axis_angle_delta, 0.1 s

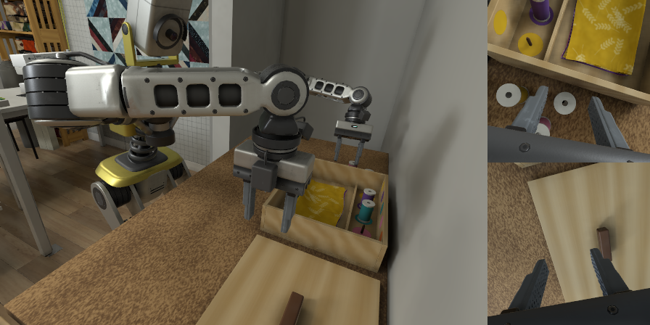R 546 -172 967, 0 0 -100, 98 17 0, 55. L 532 354 882, 11 -45 -88, -97 -26 1, 53. Base. Camera 714 -485 1241, -52 73 -44, 80 60 5

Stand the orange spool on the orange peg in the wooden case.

right position: 0.0 0.0 0.0
left position: 0.0 0.0 -0.2; rotation: 0.44 -0.06 0.90 0.1
base: 0.0 0.0 0.0
